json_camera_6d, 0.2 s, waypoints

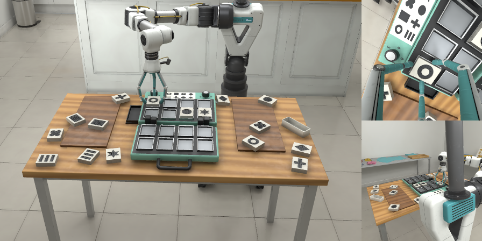R -126 -98 1877, 0 86 51, -4 51 -86, 64, tips 0 -34 198, 36 19 199, -35 20 199. Base. Camera 976, 0 -85 -53
{"arm": {"position": [-0.126, -0.098, 1.877], "rotation": [0.999, 0.018, -0.040, -0.044, 0.509, -0.859], "gripper": 0.064, "thumb": [0.000, -0.034, 0.198], "index": [0.036, 0.019, 0.199], "middle": [-0.035, 0.020, 0.199]}, "base": [0.000, 0.000, 0.000]}

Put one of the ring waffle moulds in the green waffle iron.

{"arm": {"position": [-0.126, -0.098, 1.877], "rotation": [0.999, 0.018, -0.040, -0.044, 0.509, -0.860], "gripper": 0.072, "thumb": [0.000, -0.041, 0.199], "index": [0.038, 0.022, 0.199], "middle": [-0.037, 0.022, 0.199]}, "base": [0.000, 0.000, 0.000]}
